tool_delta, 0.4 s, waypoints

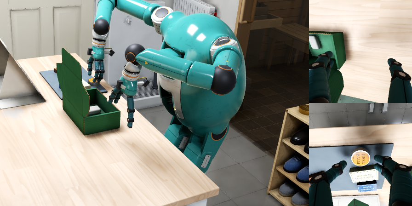R -221 849 1948, -13 99 -8, 50 -1 -87, 65, tips 0 -42 146, 12 40 146, -12 40 146. L -62 765 1452, -16 98 9, 47 16 -87, 126, tips 0 75 145, 12 -74 147, -12 -74 146. Base. Camera 900, 3 44 89, 100 -7 0

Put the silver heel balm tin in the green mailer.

R503500520500501500499t500500500i500500500m500501500 L501501501499500500500t500500500i500500500m500500500 B500500500
